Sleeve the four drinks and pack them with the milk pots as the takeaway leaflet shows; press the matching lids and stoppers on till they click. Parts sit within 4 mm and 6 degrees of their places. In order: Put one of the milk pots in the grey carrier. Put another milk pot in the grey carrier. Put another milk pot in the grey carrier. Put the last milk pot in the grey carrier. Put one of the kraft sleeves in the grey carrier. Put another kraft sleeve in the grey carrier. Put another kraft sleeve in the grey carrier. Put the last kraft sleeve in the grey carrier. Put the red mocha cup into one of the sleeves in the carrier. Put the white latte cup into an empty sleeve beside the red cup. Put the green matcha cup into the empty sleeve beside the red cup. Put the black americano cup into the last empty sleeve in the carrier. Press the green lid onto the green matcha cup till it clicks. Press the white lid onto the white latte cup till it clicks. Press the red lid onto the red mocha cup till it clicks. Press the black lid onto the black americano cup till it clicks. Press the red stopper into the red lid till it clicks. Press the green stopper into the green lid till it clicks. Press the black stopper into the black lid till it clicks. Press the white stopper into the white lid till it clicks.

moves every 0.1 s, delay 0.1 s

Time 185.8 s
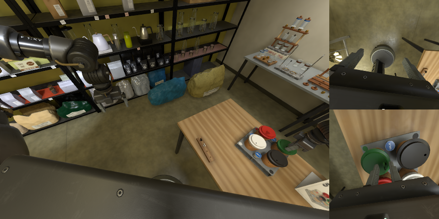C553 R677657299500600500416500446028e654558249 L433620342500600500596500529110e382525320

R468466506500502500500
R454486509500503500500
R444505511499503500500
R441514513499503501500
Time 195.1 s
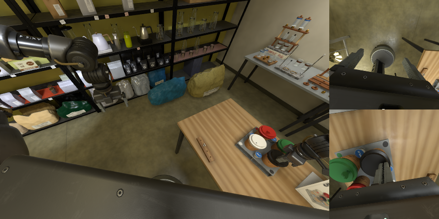C553 R652662283499600500416499446003e657558232 L433620342500600500596500529110e381525320

R500501500
hold
hold
R501501500500500500525
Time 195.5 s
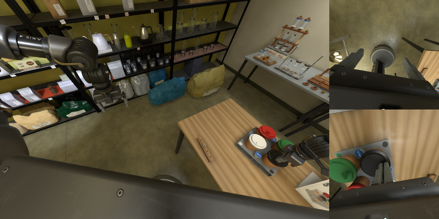C553 R652662283500600500416500446003e657558233 L433620342500600500596500529110e382525320

hold
hold
hold
hold
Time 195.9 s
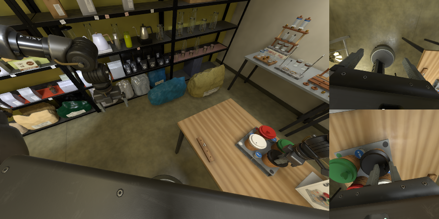C553 R652662283500600500416500446028e657558233 L433620342500600500596500529110e382525320

hold
R499493500
R499482500
R496469502
R489459504500501500500
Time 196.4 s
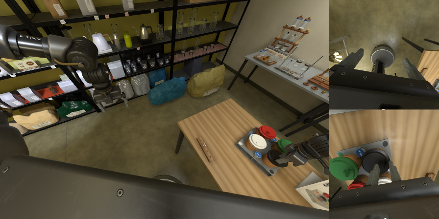C553 R652658283500600500416500446028e657558231 L433620342500600500596500529110e382525320

R476464508500502500500
R463483512500503500500
R454504516499504500500
R450516518499504500500
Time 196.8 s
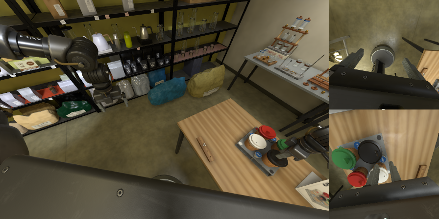C553 R640648288500600500414501449028e657556235 L433620342500600500596500529110e382525320

R450522518499504501500
R451522517500504501500
R451521516501504500500
R450521516501504500500
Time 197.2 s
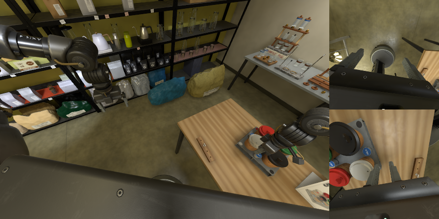C553 R620656295500600500411500454028e653561252 L433620342500600500596500529110e382525320

R450521517500503500500e480517546
R451522517500503501500e475517547
R451522517500504501500
R451522517500504500500
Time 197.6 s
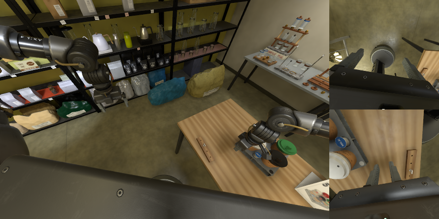C553 R600666301500600500409500458028e644569270 L433621342500600500596500529110e382525320

R451521517500504500500
R451521517500504500500
R451521517500504500500
R451521517501504500500e460519534
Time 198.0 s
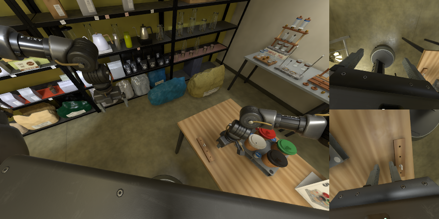C553 R581674309500600499407500464028e630578286 L433620342500600500596500529110e382525320

R457519514501503500500
R467514511500503500500
R480508506
R491503503
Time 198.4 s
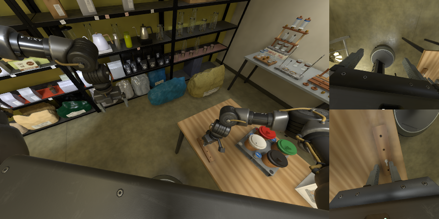C553 R568680313500600499406500467028e620583294 L433621342500600500596500529110e382525320

hold
hold
R500500500
R500502500
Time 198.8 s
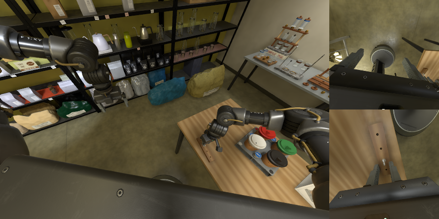C553 R566681314500600500405500467028e617584295 L433620342500600500596500529110e382525320

R500513500
R501523500
R501524499
R501517500
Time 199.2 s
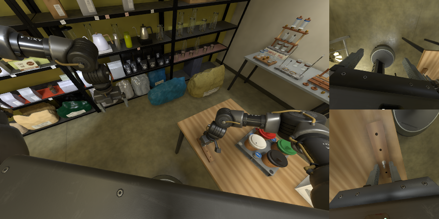C553 R567687314500600499405500467028e616588294 L433620342500600500596500529110e382525320

hold
R500503500501500500500
hold
hold
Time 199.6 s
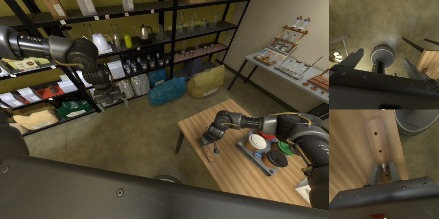C553 R567690314500600500405500467028e616590294 L433620342500600500596500529110e382525320

hold
R500499500500500500472
hold
hold
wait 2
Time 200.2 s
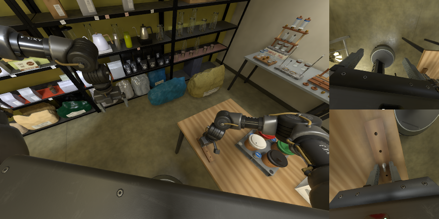C553 R567689314500600500405500467028e616590294 L433620342500600500596500529110e382525320

hold
hold
hold
hold
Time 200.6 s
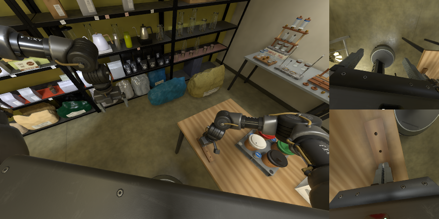C553 R567689314500600500405500467003e616590294 L433620342500600500596500529110e382525320

hold
R500494500
R500483500
R503469500
R508457499e515471502
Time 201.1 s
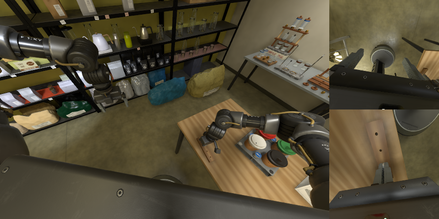C553 R567685314500600500405500467003e616588294 L433620342500600500596500529110e382525320

R520458498500498500500e523469495
R536467497499496500500e531471485
R548477495499495500500e537477474
R552481495499495500500e538478469
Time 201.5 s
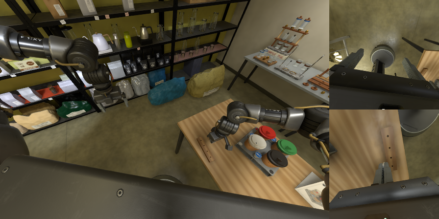C553 R577670313500600500407500464003e625577292 L433620342501600500596500529110e382525320

R553483495500495500500e535479467
R553483496500495500500
R553483495500495500500
R552482496500495500500
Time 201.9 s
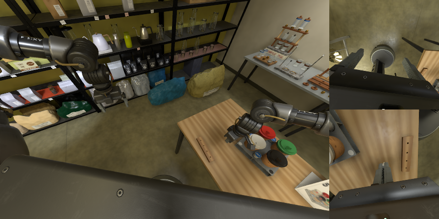C553 R597664311500600500409500458003e639569279 L433620342500600500596500529110e382525320

R552483495500495500500
R552482496500495499500
R553485496500495499500
R554489496500495500500e513486474
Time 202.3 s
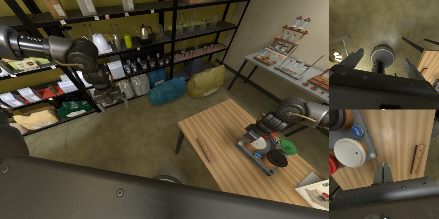C553 R618657309500600500413500451003e648563265 L433621342500600500596500529110e382525320

R548495496500496500500
R538497497500496499500
R523499498
R510500499
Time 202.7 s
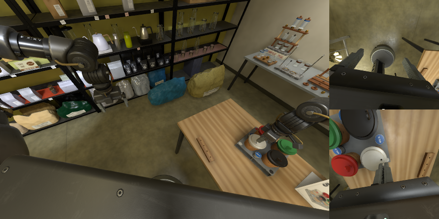C553 R636654307500600500416500446003e652559255 L433620342500600500596500529110e382525320

R502500500500500500500
hold
hold
R500508501
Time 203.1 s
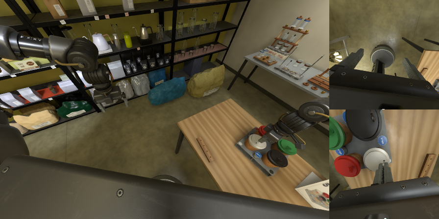C553 R637654307500600500416500446003e653559255 L433620342500600500596500529110e382525320

R499516501
R499517501
R499511500
R500505500
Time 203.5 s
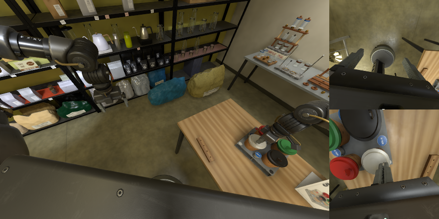C553 R636659308500600500416500446003e652561256 L433620342500600500596500529110e382525320

hold
R500500500
hold
hold
R500505500
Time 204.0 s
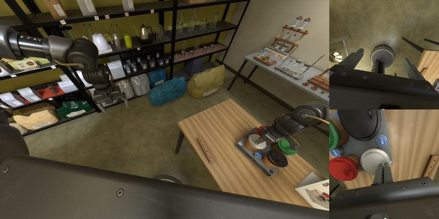C553 R637660308500600500416500446003e652562257 L433620342500600500596500529110e382525320

R500509500
R500511500
R500510500
R500510500
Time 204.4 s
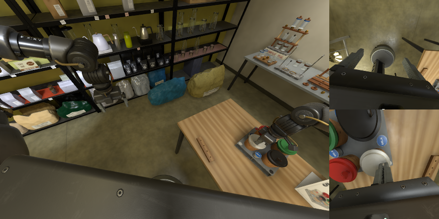C553 R637662308500600500416500446003e652563258 L433620342500600500596499529110e382525320

R501509500
R501502500
R501495500
R501493500
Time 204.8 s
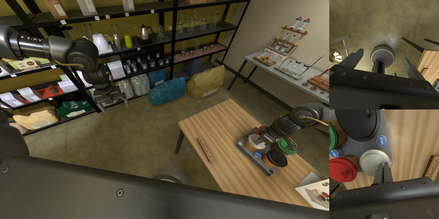C553 R637662308500600500416500446003e652563258 L433621342501600500596499529110e383525320

hold
hold
hold
hold
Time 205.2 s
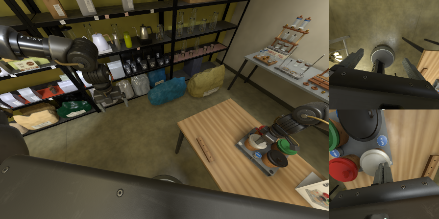C553 R636661307500600500416500446003e651562257 L433620342500600500596500529110e382525320

hold
hold
hold
hold
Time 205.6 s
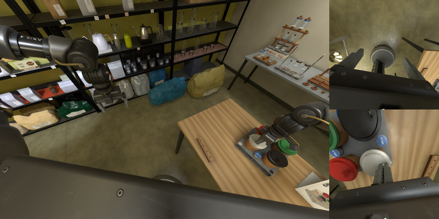C553 R636661307500600500416500446003e651562256 L433620342500600500596500529110e381525320

R499502500
R500505500
R500505500
R500501500
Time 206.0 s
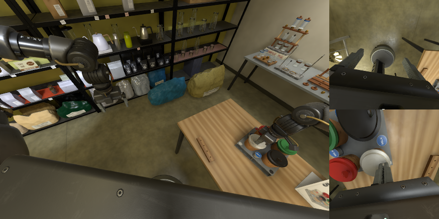C553 R637662308500600500416500446003e651563257 L433620342500600500596500529110e382525320

hold
hold
R500501500500500500525
hold
hold
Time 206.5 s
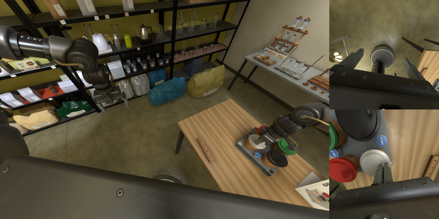C553 R636662308500600500416500446012e651563257 L433620342500600500596500529110e382525320

R500500500
hold
hold
R500494500
R500483500
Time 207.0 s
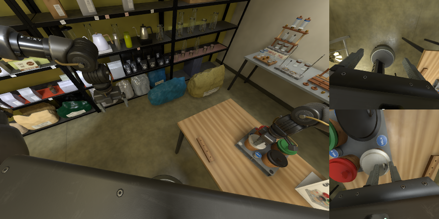C553 R636662308500600500416500446028e651563257 L433620342500600500596500529110e382525320

R497470501
R490460502
R479458503e500480504
R468463505e497475514
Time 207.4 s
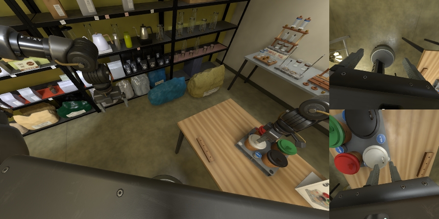C553 R634650308500600500416500446028e652559255 L433620342500600500596500529110e382525320

R460468507e492471521
R457470508e489470525
R457470508e486467527
R457470507e484468527
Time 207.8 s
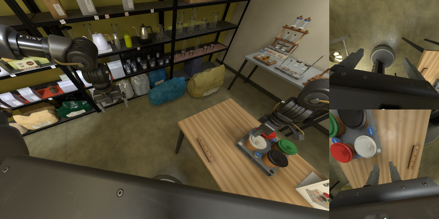C553 R619636311500600500416500446028e650547262 L433620342500600500596500529110e382525320

R457469507e480466528
R457470507e479469527
R462473507e481475523
R470479505e485483517
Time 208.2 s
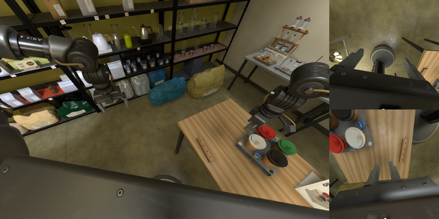C553 R602625314500600500416500446028e643535273 L433620342500600500596500529110e382525320

R482488503
R493494502
R499499500
hold
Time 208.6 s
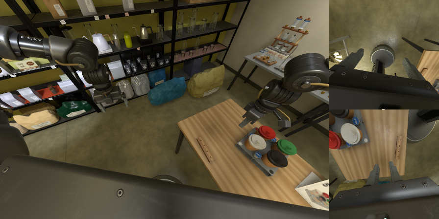C553 R596620315500600500416500446028e638530278 L433621342500600500596500529110e382525320

hold
hold
hold
hold
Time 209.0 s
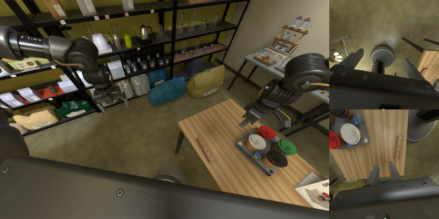C553 R596620315500600500416500446028e639530278 L433620342500600500596500529110e382525320

hold
hold
hold
hold
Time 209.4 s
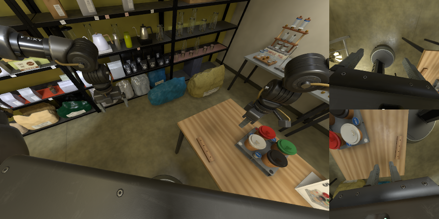C553 R596621315500600500416500446028e638530278 L433620342500600500596500529110e382525320

hold
hold
hold
hold
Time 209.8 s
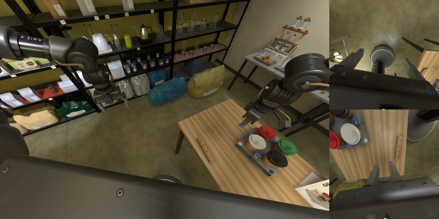C553 R596620315500600500416500446028e638530278 L433620342500600500596500529110e382525320

done
